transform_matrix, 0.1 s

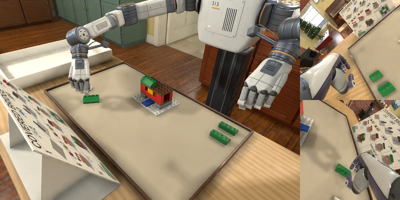R 721 -218 46, 0 0 -100, 57 82 0, 6, tips 17 32 107, 18 63 107, 6 44 74, -10 40 66, -22 39 60. L 524 327 181, 0 0 -100, -100 7 0, 8, tips 18 -31 107, 18 -64 108, 6 -44 74, -10 -40 66, -22 -39 60. Base. Camera 1034 448 519, -58 -57 -59, -71 70 3
right matrix: -0.818 0.575 -0.004 0.721 0.575 0.818 -0.003 -0.218 0.001 -0.005 -1.000 0.046; gripper: 0.006; thumb: 0.017 0.032 0.107; index: 0.018 0.063 0.107; middle: 0.006 0.044 0.074; ring: -0.010 0.040 0.066; little: -0.022 0.039 0.060
left matrix: -0.071 -0.997 -0.001 0.524 -0.997 0.071 0.001 0.327 -0.001 0.001 -1.000 0.181; gripper: 0.008; thumb: 0.018 -0.031 0.107; index: 0.018 -0.064 0.108; middle: 0.006 -0.044 0.074; ring: -0.010 -0.040 0.066; little: -0.022 -0.039 0.060
base: 0.000 0.000 0.000

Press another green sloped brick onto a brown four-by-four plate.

right matrix: -0.818 0.575 -0.004 0.721 0.575 0.818 -0.003 -0.217 0.001 -0.005 -1.000 0.037; gripper: 0.007; little: -0.021 0.039 0.060
left matrix: -0.071 -0.997 -0.002 0.524 -0.997 0.071 0.001 0.327 -0.001 0.002 -1.000 0.181; thumb: 0.018 -0.031 0.106; little: -0.021 -0.039 0.060
